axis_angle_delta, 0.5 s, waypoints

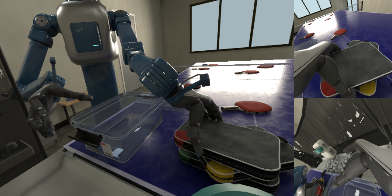R 789 -32 226, 57 78 -28, 79 -61 -10, 136, tips 21 -16 175, 30 148 177, 6 149 178, -18 150 173, -40 147 146. L 924 405 92, 27 22 -94, 60 -80 -1, 136, tips 22 31 166, 30 -165 167, 6 -165 167, -18 -166 162, -40 -164 133. Camera 1272 128 391, -92 20 -34, 24 96 -10

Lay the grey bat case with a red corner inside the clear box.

right position: 0.0 0.0 4.9; rotation: -0.87 -0.45 0.19 0.1
left position: 0.1 -0.2 4.7; rotation: -0.85 -0.49 -0.16 0.9; thumb: -0.2 -1.9 0.7; index: 0.0 1.6 0.6; middle: 0.0 0.8 0.3; ring: 0.1 0.3 0.2; little: 0.0 0.1 0.1
